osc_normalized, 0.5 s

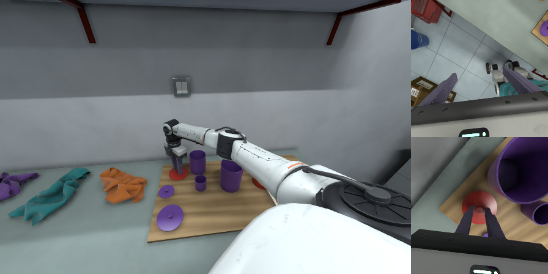R 613 -369 44, 0 0 -100, -100 4 0, 32. L 330 300 411, 0 0 -100, 0 -100 0, 128. Base. Head -47 31. Camera 131 -66 580, 58 -63 -51, -74 -68 0

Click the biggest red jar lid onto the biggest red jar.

[0.002, -0.003, -0.037, 0.000, 0.000, 0.000, 1.00, 0.000, 0.000, 0.000, 0.000, 0.000, 0.000, -1.00, 0.000, 0.000, 0.000, 0.000, 0.000]
